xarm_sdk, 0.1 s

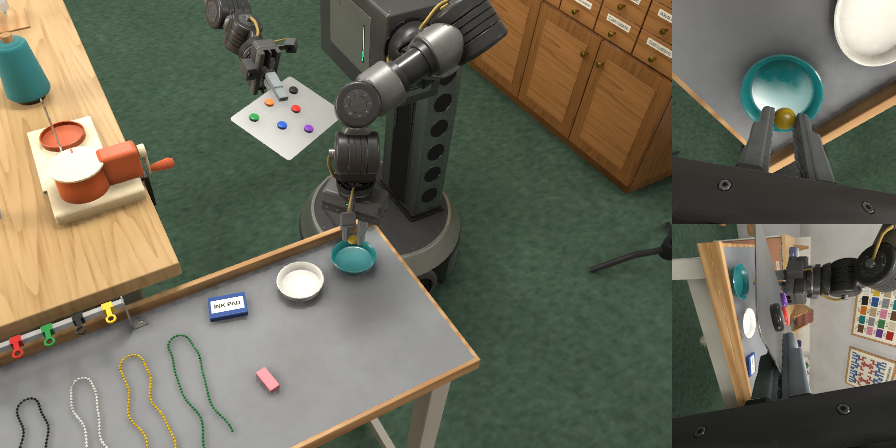R 438 271 200, 0 98 -21, -17 21 96, 1. L 430 580 71, 0 -2 -100, 64 -77 1, 19. Camera 831 1289 946, -32 -62 -72, -89 46 0
right.set_servo_cartesian([438.4, 271.1, 200.3, 102.3, 9.5, -177.9])
right.set_gripper_position(6)
left.set_servo_cartesian([430.4, 579.5, 71.1, 179.2, 0.9, 40.0])
left.set_gripper_position(147)

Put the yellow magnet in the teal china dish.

right.set_servo_cartesian([439.1, 265.3, 195.5, 94.6, 4.0, -178.8])
right.set_gripper_position(3)
left.set_servo_cartesian([431.4, 583.6, 61.8, 180.1, 0.2, 40.1])
left.set_gripper_position(128)
